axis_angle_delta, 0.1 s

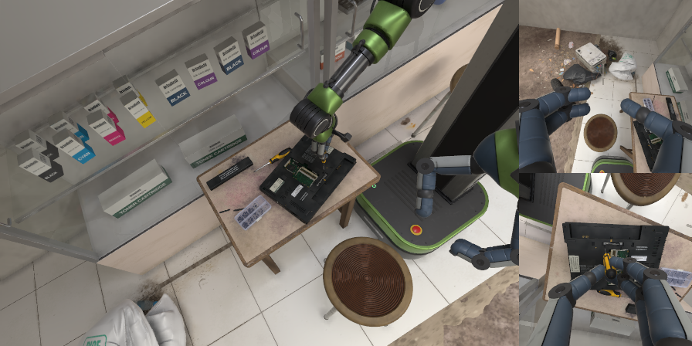R 431 -176 815, 2 7 -100, 91 42 5, 0, tips 0 -7 144, 12 14 146, -12 6 146. L 558 202 1234, 76 0 -64, 1 -100 1, 38, tips 0 28 129, 12 -27 130, -12 -27 130. Camera 734 207 1608, -10 -48 -87, -84 51 -18

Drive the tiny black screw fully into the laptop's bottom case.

right position: 0.2 -0.2 0.0; rotation: -0.01 0.01 1.00 38.5; thumb: 0.0 0.8 -0.4; index: 0.0 -1.2 -0.5; middle: 0.0 -0.1 0.0
left position: 0.0 0.0 0.0; gripper: 3.7; thumb: 0.0 0.0 0.0; index: 0.0 0.0 0.0; middle: 0.0 0.0 0.0
